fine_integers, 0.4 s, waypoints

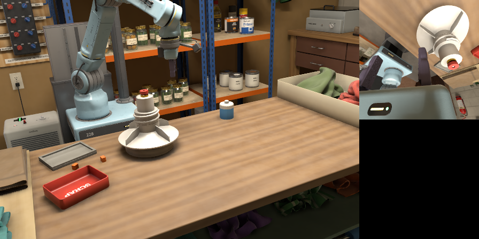R 526 219 243, 0 1 -100, 89 -45 0, 72. Base. Camera 1591 -224 521, -86 37 -37, 42 91 -6
52609,21901,24350,-26658,-16493,-137,7200,0,0,0

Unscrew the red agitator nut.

55176,11426,25926,-30470,-7460,-47,7200,-1,15,0
